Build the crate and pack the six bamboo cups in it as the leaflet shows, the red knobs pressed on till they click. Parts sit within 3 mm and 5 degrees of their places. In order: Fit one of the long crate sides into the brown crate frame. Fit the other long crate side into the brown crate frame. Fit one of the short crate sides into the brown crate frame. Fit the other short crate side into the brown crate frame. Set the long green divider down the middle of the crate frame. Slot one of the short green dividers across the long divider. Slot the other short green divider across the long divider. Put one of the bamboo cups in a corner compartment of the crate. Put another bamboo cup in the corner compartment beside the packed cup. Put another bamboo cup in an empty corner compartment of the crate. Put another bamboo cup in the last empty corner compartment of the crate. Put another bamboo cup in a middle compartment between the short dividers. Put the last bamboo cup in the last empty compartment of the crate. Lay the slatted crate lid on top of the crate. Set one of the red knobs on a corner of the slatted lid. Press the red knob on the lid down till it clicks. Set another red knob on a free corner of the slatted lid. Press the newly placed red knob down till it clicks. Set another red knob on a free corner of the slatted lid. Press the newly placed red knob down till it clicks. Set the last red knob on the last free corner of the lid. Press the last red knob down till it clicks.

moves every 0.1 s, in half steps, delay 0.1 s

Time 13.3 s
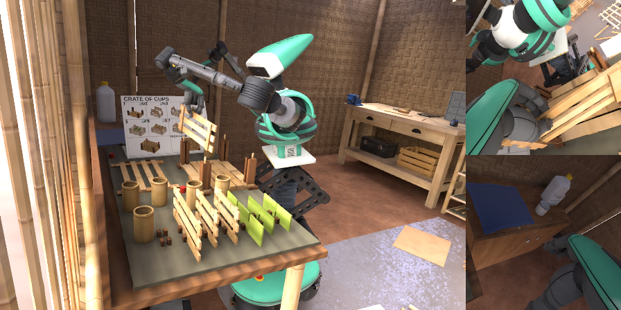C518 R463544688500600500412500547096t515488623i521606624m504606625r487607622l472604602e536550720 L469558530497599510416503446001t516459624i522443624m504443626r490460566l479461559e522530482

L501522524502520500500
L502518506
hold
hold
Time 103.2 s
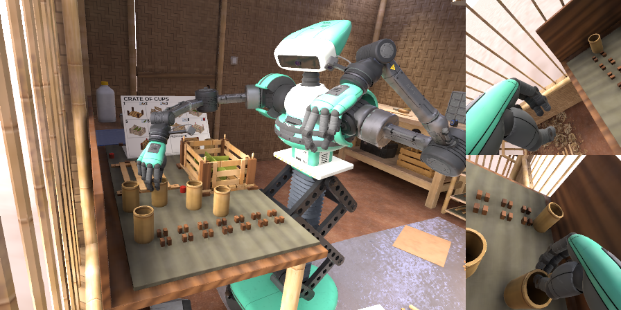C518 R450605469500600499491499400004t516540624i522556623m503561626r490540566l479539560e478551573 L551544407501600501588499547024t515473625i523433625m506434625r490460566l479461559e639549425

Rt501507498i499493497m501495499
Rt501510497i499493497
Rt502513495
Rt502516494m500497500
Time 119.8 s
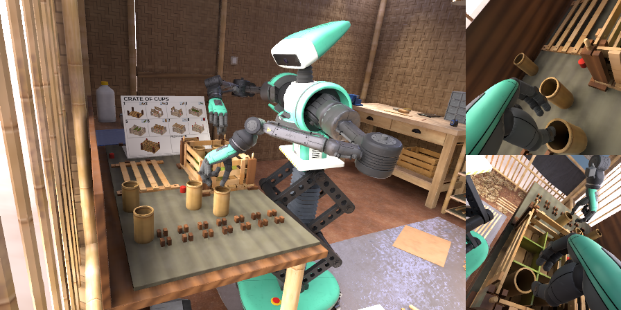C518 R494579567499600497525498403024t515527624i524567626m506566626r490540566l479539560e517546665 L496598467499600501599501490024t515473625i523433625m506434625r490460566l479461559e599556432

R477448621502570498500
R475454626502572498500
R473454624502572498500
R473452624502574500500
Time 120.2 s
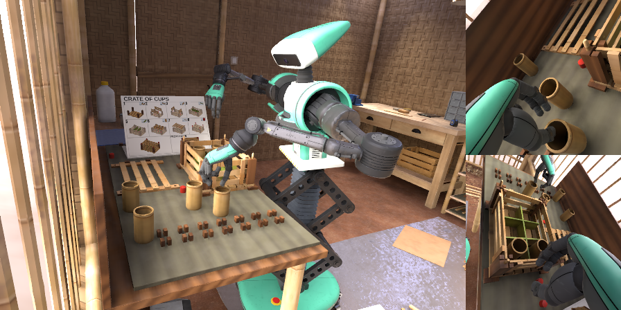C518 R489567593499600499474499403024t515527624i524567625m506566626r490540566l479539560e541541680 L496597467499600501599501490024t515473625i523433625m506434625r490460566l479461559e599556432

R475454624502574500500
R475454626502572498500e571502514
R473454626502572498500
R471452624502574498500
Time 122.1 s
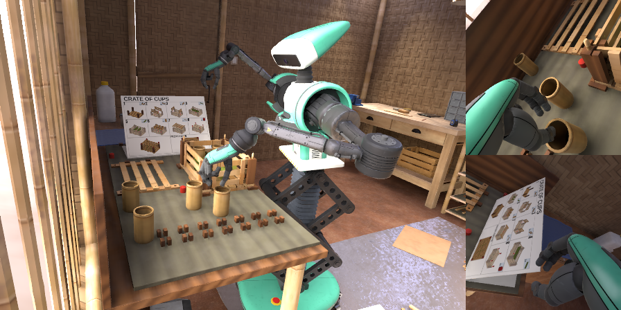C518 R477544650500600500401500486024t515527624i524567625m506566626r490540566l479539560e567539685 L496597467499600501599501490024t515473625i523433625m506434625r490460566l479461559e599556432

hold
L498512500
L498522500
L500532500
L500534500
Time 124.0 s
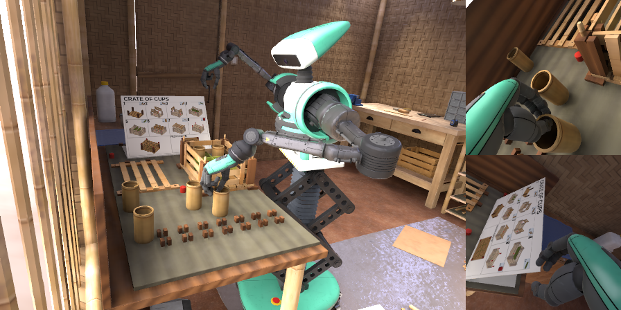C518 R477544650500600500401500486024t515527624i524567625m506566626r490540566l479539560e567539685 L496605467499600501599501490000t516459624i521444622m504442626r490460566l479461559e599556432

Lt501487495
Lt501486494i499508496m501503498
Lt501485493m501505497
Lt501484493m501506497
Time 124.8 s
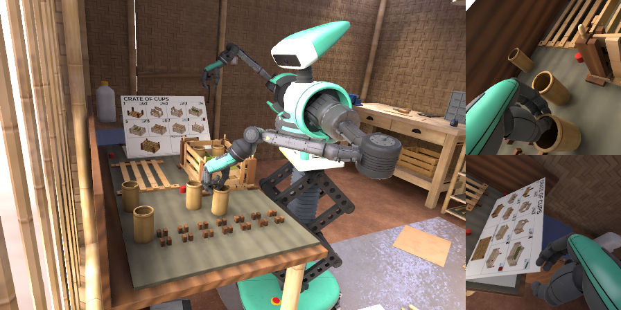C518 R477544650500600500401500486024t515527624i524567625m506566626r490540566l479539560e567539685 L496603467499600501599501490000t516457623i522445622m505444626r490460566l479461559e599556432

L506410538500520500500
L513404563500536500500
L519412587500550498500
L522426605500560498500
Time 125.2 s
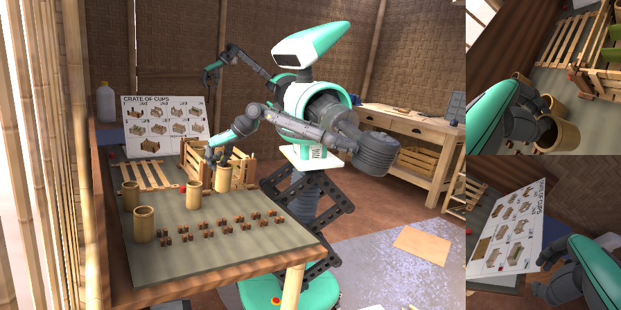C518 R477544650500600500401500486024t515527624i524567625m506566626r490540566l479539560e567539685 L498585477499600501596501471000t516457623i522445622m505444626r490460566l479461559e596554431

L522438617502566500500
L525446621502570500500
L525452623502570500500
L525464625502572500500e419398516
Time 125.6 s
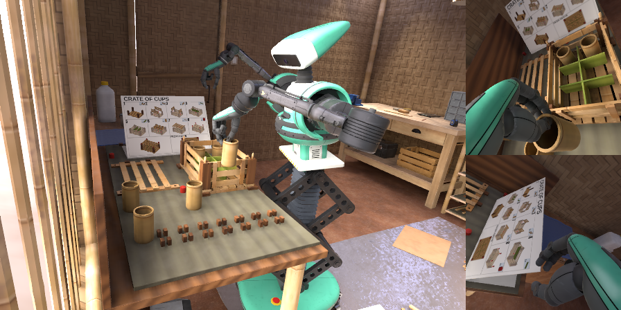C518 R477544650500600500401500486024t515527624i524567625m506566626r490540566l479539560e567539685 L503571501499600501572501430000t516457623i522445622m505444626r490460566l479461559e585540429

L525478625502572498500e409408527
L524510617504566498500
L519540597504554500500
L512566567504536500500
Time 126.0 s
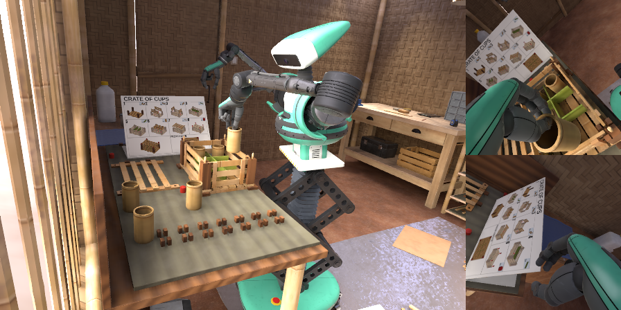C518 R477544650500600500401500486024t515527624i524567625m506566626r490540566l479539560e567539685 L508569525501600501531501405000t516457623i522445622m505444626r490460566l479461559e567520434

L506576540502522500500
L503566516502510500500
L502546504
L500524500
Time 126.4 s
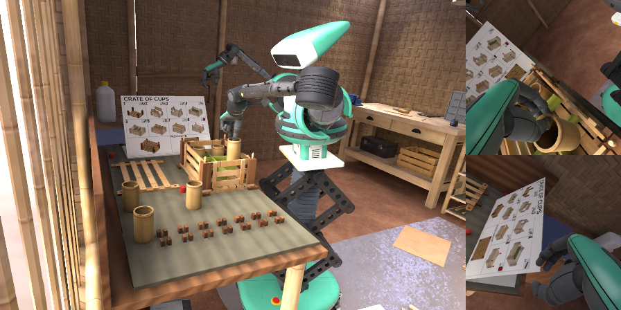C518 R477544650500600500401500486024t515527624i524567625m506566626r490540566l479539560e567539685 L509582533501600502517502401000t516457623i522445622m505444626r490460566l479461559e555518439

hold
hold
hold
L504516500496500500500
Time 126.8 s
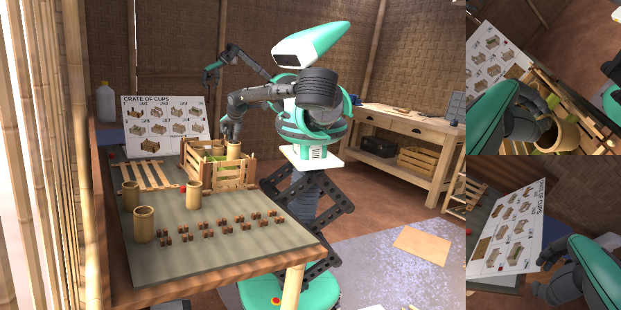C518 R477544650500600500401500486024t515527624i524567625m506566626r490540566l479539560e567539685 L509584533501600502517502402000t516457623i522445622m505444626r490460566l479461559e555519439

L506534498494500500500
L506552498494500500500
L504560498494500500500
L502554500
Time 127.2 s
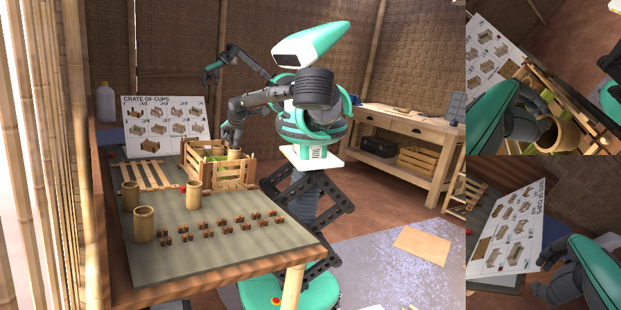C518 R477544650500600500401500486024t515527624i524567625m506566626r490540566l479539560e567539685 L510591532501600498517498402000t516457623i522445622m505444626r490460566l479461559e553519440

L500542500
L500532500
L500522500
L500512500
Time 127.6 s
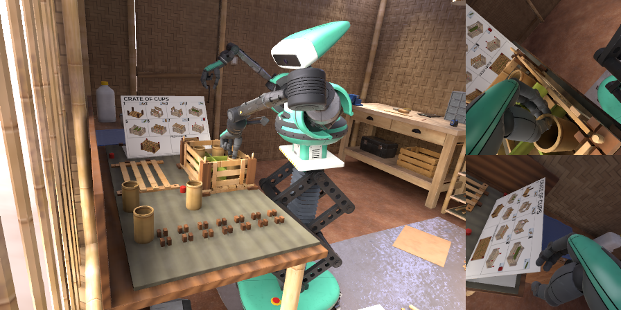C518 R477544650500600500401500486024t515527624i524567625m506566626r490540566l479539560e567539685 L510600532501600497517497402000t516457623i522445622m505444626r490460566l479461559e549520441

hold
hold
Lt499498499i499507497m500501500
Lt500499500i500502499
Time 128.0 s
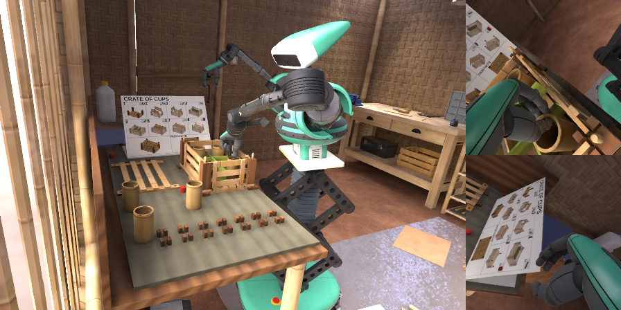C518 R477544650500600500401500486024t515527624i524567625m506566626r490540566l479539560e567539685 L510600532500600497517497402000t516457623i522445622m505444626r490460566l479461559e549520441

Lt500500499i500499500m500499500
Lt500500499
Lt500501499i500498500m500498499
L502500500t500502500i500497500m500497500
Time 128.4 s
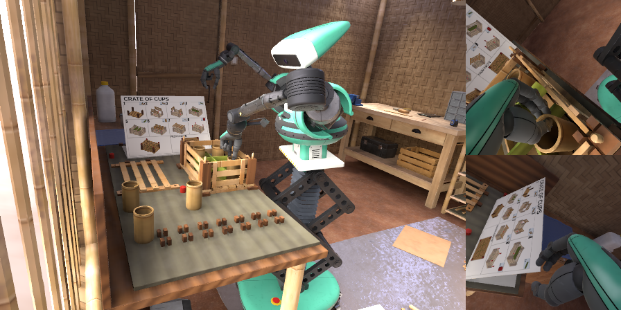C518 R477544650500600500401500486024t515527624i524567625m506566626r490540566l479539560e567539685 L510600532500600497517497402001t516459623i522443622m505443626r490460566l479461559e549520441

L502498500t500507501i500492501m500492500
L500496502t500511501i501489502m501492500
L500484502t499510501i501491503m501494500
L498468498t499507501i501495502m501497500
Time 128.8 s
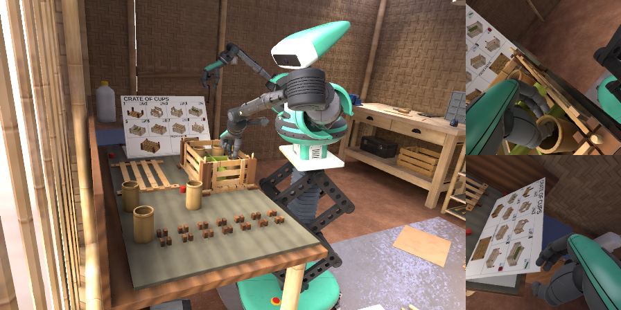C518 R477544650500600500401500486024t515527624i524567625m506566626r490540566l479539560e567539685 L510599532500600497517497402017t516467624i522434624m505435625r490460566l479461559e549520441

L496442492500498500500i501500501m501499500
L489422481500494500500i501502500
L472420455502488500500i501503500
L454434428502480500500
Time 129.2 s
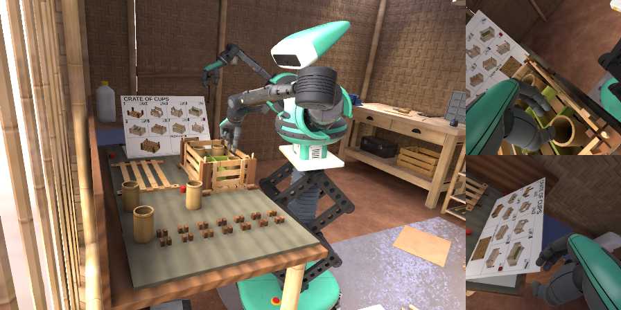C518 R477544650500600500401500486024t515527624i524567625m506566626r490540566l479539560e567539685 L508586529500600497520498402024t515472625i524433625m506434625r490460566l479461559e554518439

L441456407502474498500i500501500
L432474396502472498500
L428484392502472500500
L430490392502470500500
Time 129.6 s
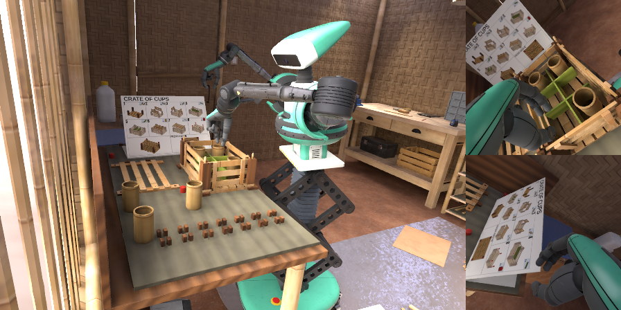C518 R477544650500600500401500486024t515527624i524567625m506566626r490540566l479539560e567539685 L496577510501600500537500407023t515472625i524434625m506434625r490460566l479461559e565523434

L430502392500470502500e516522491
L432518394500470502500
L439546405500474500500
L448572421500478500500
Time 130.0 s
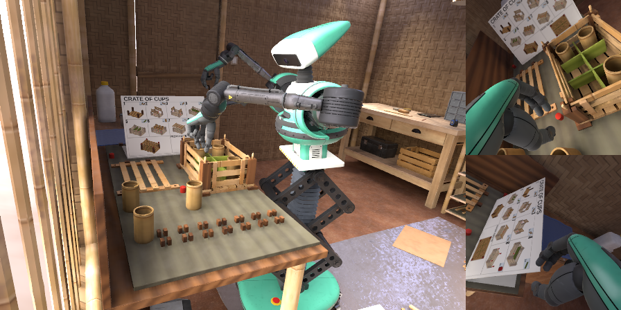C518 R477544650500600500401500486024t515527624i524567625m506566626r490540566l479539560e567539685 L482578488500600502556501417023t515472625i524434625m506434625r490460566l479461559e569528432

L465586448498486502500
L480584471498492502500
L491564488
L498542496
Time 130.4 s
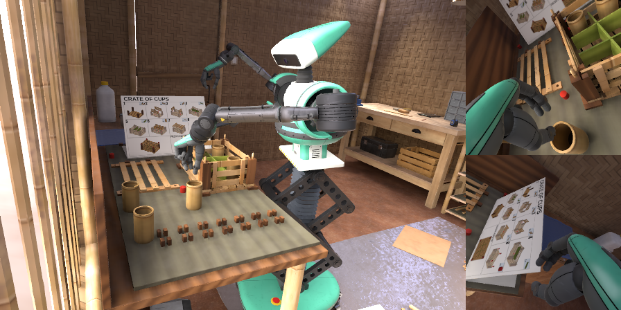C518 R477544650500600500401500486024t515527624i524567625m506566626r490540566l479539560e567539685 L475594478500600502563501423023t515472625i524434625m506434625r490460566l479461559e567530432

L500520500
hold
hold
L500512500
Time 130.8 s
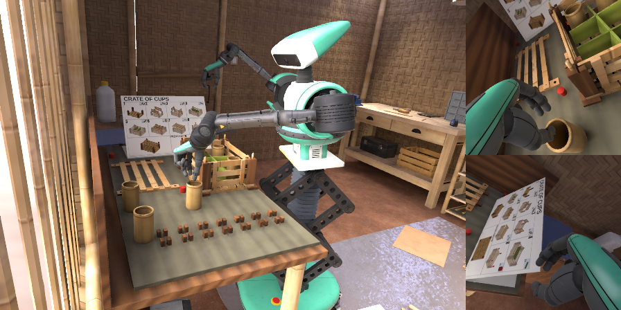C518 R477544650500600500401500486024t515527624i524567625m506566626r490540566l479539560e567539685 L475597478500600501563501423023t515472625i524434625m506434625r490460566l479461559e566531432

L500522500
L502532500
L502534500
L500530500e496496502
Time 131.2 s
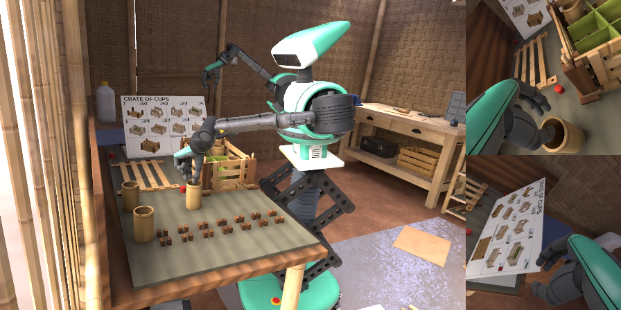C518 R477544650500600500401500486024t515527624i524567625m506566626r490540566l479539560e567539685 L475602478500600501564501423023t515472625i524434625m506434625r490460566l479461559e565532432

L500522500e494494502
L500512500
hold
hold
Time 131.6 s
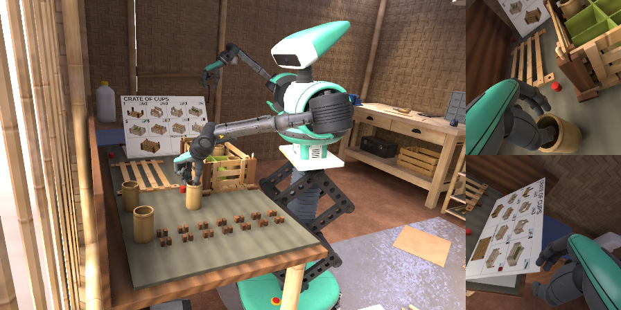C518 R477544650500600500401500486024t515527624i524567625m506566626r490540566l479539560e567539685 L475605478500600501563501423023t515472625i524434625m506434625r490460566l479461559e564532432

L500502500
Lt501491500i498504500m498504500
Lt501490500i498508498m498504501
Lt501489499i498508498m498504501
Lt501489497i499508497m499504500
Lt501492498i499508497m500505500
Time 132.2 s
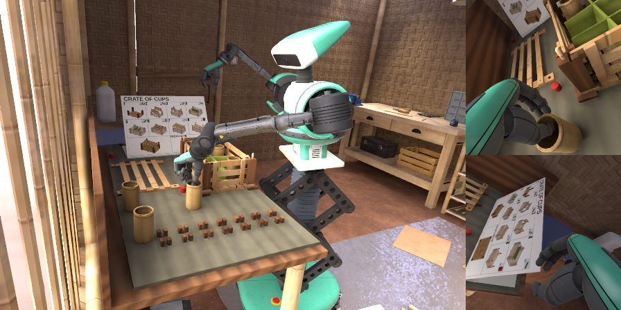C518 R477544650500600500401500486024t515527624i524567625m506566626r490540566l479539560e567539685 L475605478500600501563501423009t516463625i522441624m504437626r490460566l479461559e564532432

Li499507498m500505500
Lt501494498i500507497m500505499
Lt501490497i500508496m500504499
Lt501487496
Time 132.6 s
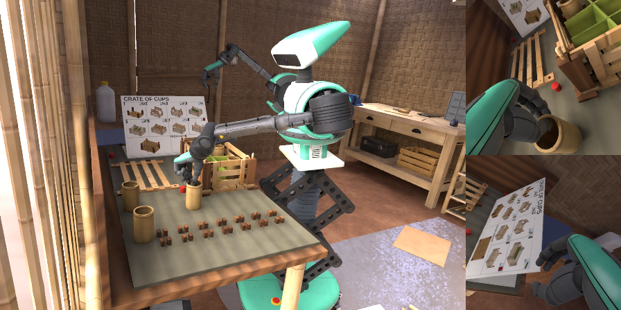C518 R477544650500600500401500486024t515527624i524567625m506566626r490540566l479539560e567539685 L475605478500600501563501423000t516459624i521445623m504443626r490460566l479461559e564532432

Lt501487496i499507497
Lt501485495m500503499
Lt501484493m500505498
hold
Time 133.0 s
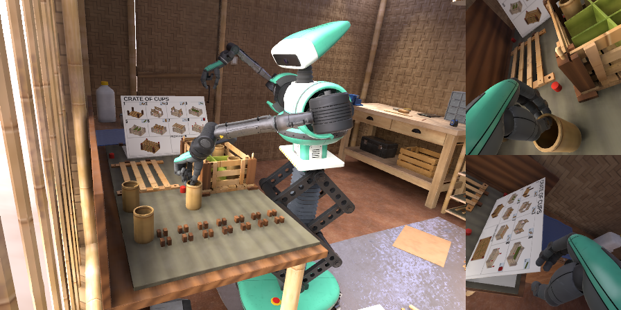C518 R477544650500600500401500486024t515527624i524567625m506566626r490540566l479539560e567539685 L475605478500600501563501423000t516456624i522444623m504444626r490460566l479461559e564532432

L500500500
L500486500
L500466500
L500434504
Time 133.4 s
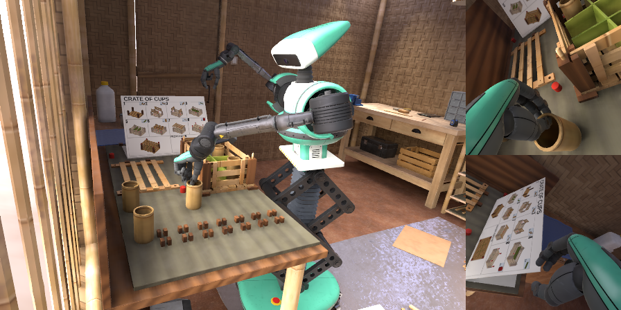C518 R477544650500600500401500486024t515527624i524567625m506566626r490540566l479539560e567539685 L475604478500600501564501423000t516456623i522444623m503444626r490460566l479461559e564531432

L503406510
L505386518500502500500
L508380528500506500500
L513384545500508498500
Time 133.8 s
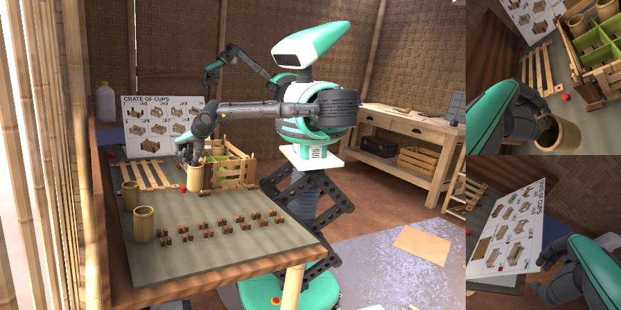C518 R477544650500600500401500486024t515527624i524567625m506566626r490540566l479539560e567539685 L476586480499600501563502422000t516456623i522444623m503444626r490460566l479461559e568528432

L519394563500510498500
L527420589500514500500
L532448606500518500500
L534484616500520500500
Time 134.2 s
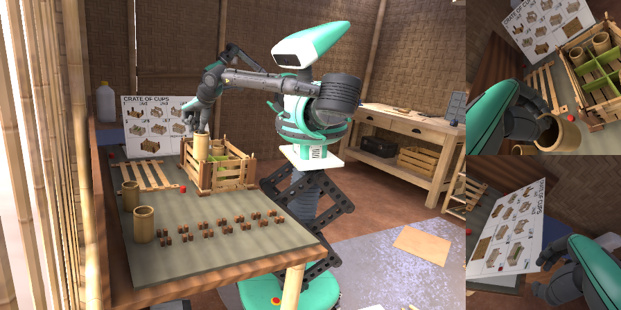C518 R477544650500600500401500486024t515527624i524567625m506566626r490540566l479539560e567539685 L479564493499600501557502418000t516456623i522444623m503444626r490460566l479461559e567520434

L534516616502520498500
L529552599502518498500
L522580575502514500500
L513592547
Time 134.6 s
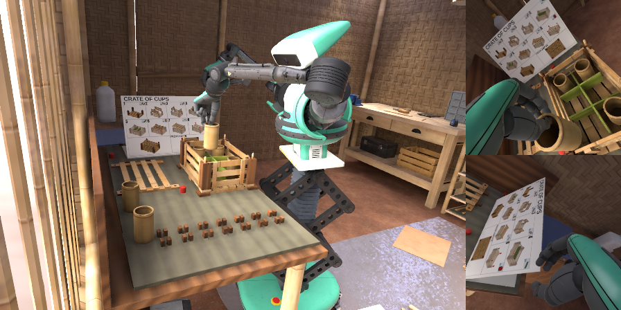C518 R477544650500600500401500486024t515527624i524567625m506566626r490540566l479539560e567539685 L486565516500600501545501411000t516456623i522444623m503444626r490460566l479461559e559513439

L507588524502504500500
L504566508
L502542502
L500520500
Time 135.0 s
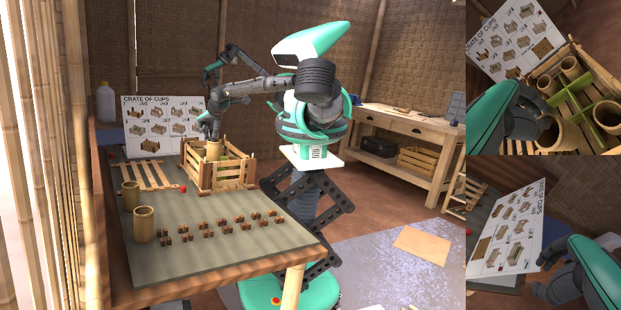C518 R477544650500600500401500486024t515527624i524567625m506566626r490540566l479539560e567539685 L488582523501600502542501409000t516456623i522444623m503444626r490460566l479461559e553514441

hold
hold
L500502500
L500506500
L500518500498500500500
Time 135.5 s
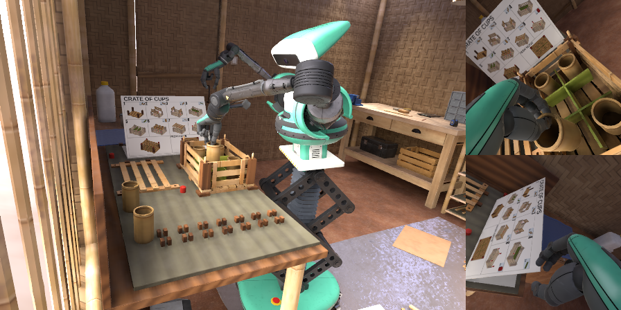C518 R477544650500600500401500486024t515527624i524567625m506566626r490540566l479539560e567539685 L488584523500600502542502409000t516456623i522444623m503444626r490460566l479461559e553515441

L500532500496500500500
L502550500
L500560498
L500554498
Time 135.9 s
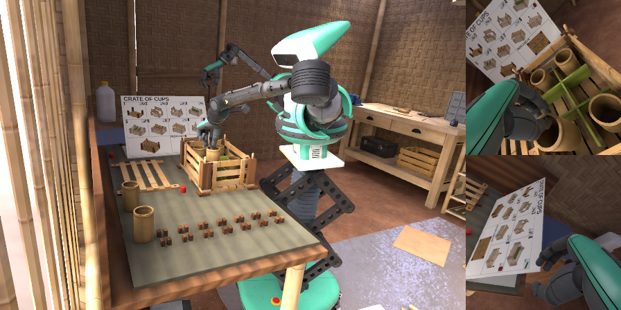C518 R477544650500600500401500486024t515527624i524567625m506566626r490540566l479539560e567539685 L488590523500600500542500409000t516456623i522444623m503444626r490460566l479461559e551516442

L500542500
L502530500
L500520500
L500512500
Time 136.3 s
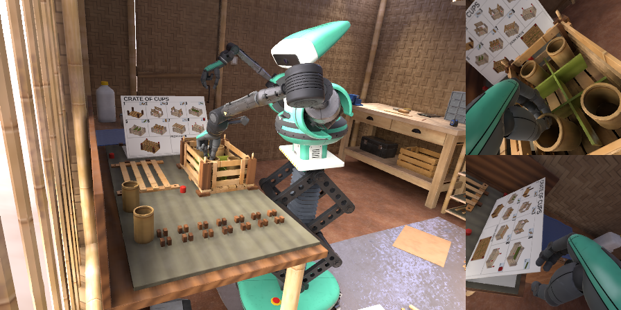C518 R477544650500600500401500486024t515527624i524567625m506566626r490540566l479539560e567539685 L488599522500600500542500409000t516456623i522444623m503444626r490460566l479461559e548518443

hold
hold
Lt499499499i499507497m500501499
Lt500499500i500502499m500501500
Lt500499500i500499500m500499500
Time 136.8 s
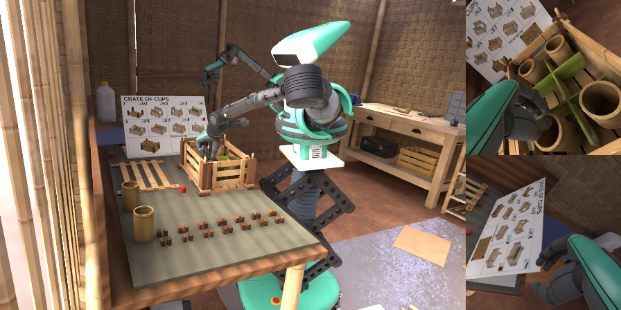C518 R477544650500600500401500486024t515527624i524567625m506566626r490540566l479539560e567539685 L488600522500600500542500409000t516456623i521444623m503445626r490460566l479461559e547518443

Lt500499499i500498500m500498500
L500502500t500500499i500497500m500497500
L500500500t500502499m500497500
Lt500508500i500493501m500493500
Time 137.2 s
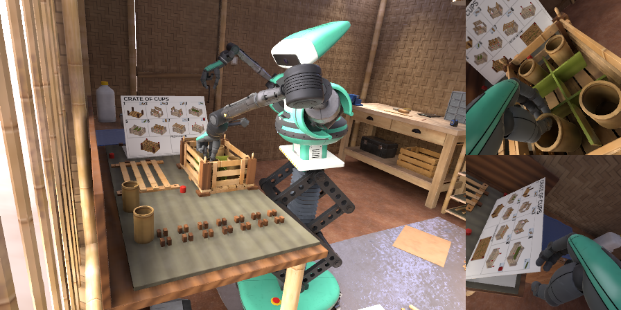C518 R477544650500600500401500486024t515527624i524567625m506566626r490540566l479539560e567539685 L488600522500600500542500409001t516458623i521441623m503442626r490460566l479461559e547518443

L500496500t500513501i501489502m501492500
L502484500i502491502m502494499
L500464500t499508501
L498434494500496500500i501500501m502499500
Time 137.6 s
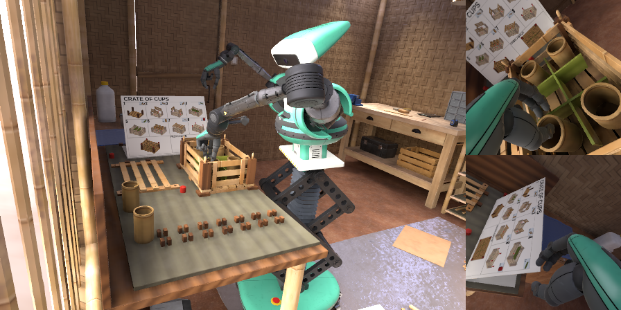C518 R477544650500600500401500486024t515527624i524567625m506566626r490540566l479539560e567539685 L489598522500600500542500409022t516470624i523431625m505434625r490460566l479461559e548518442

L493408484500492500500i500502500
L484404461500480500500t500501500i500503500
L472416435500466500500
L463446406500452498500
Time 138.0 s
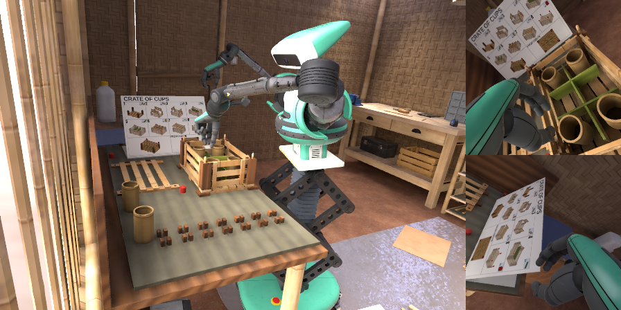C518 R477544650500600500401500486024t515527624i524567625m506566626r490540566l479539560e567539685 L486579517500600500551500414024t515472624i523433625m506434626r490460566l479461559e556514440

L454474388500442498500e551510479
L449500381500436500500e541518482
R500502500 L447514379498436500500
L449524379498436500500
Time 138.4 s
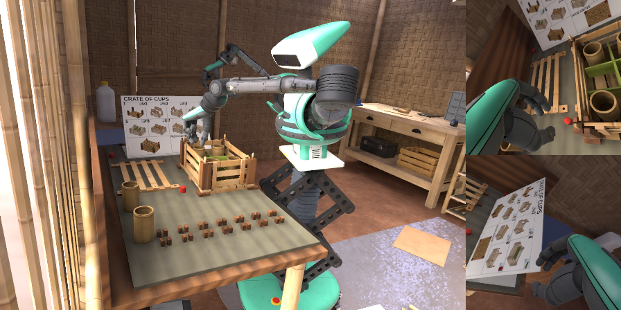C518 R477544650500600500401500486024t515527624i524567625m506566626r490540566l479539560e567539685 L476574494500600501582500442024t515473624i523434625m506434626r490460566l479461559e566516436

L449528381498436500500
L449528381498436502500
L449528379498436502500
L449528379498436500500
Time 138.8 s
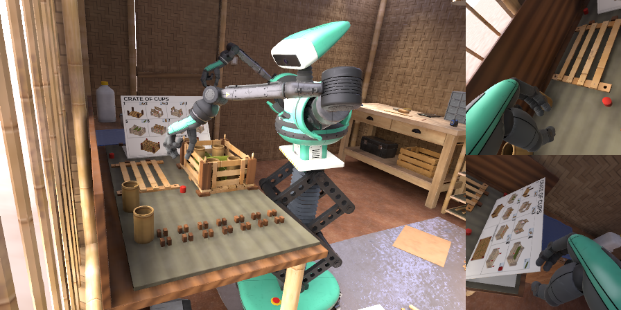C518 R477544650500600500401500486024t515527624i524567625m506566626r490540566l479539560e567539685 L466579469500600501599500484024t515473624i523434625m506434626r490460566l479461559e568517435

L449528379498436500500
L447528381496438500500
L447528381496438502500
L450528385498438502500
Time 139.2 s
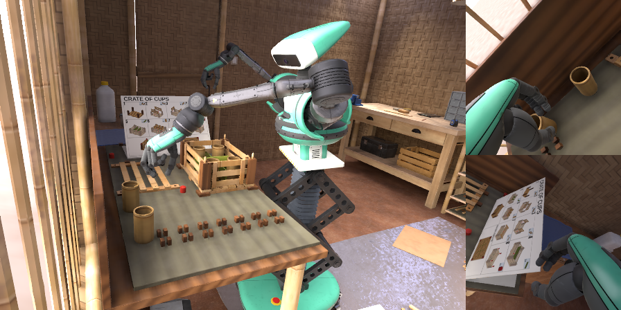C518 R477544650500600500401500486024t515527624i524567625m506566626r490540566l479539560e567539685 L456584444500600500596500529024t515473624i523434625m506434626r490460566l479461559e562514438

L454532394498444502500
L466544422496458500500
L477554451496472500500
L489550477
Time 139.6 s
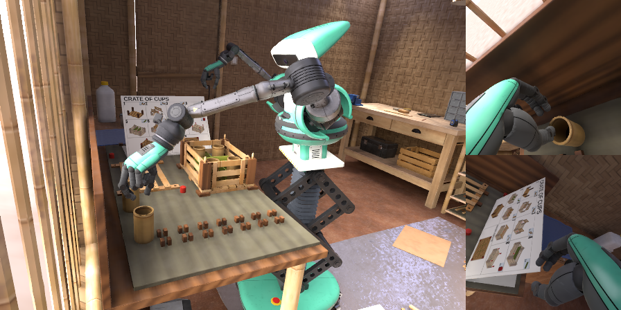C518 R477544650500600500401500486024t515527624i524567625m506566626r490540566l479539560e567539685 L448591424500600500579500561024t515473624i523434625m506434626r490460566l479461559e549515443

L496538492
L500520500
L500508502
L500504502500500500500
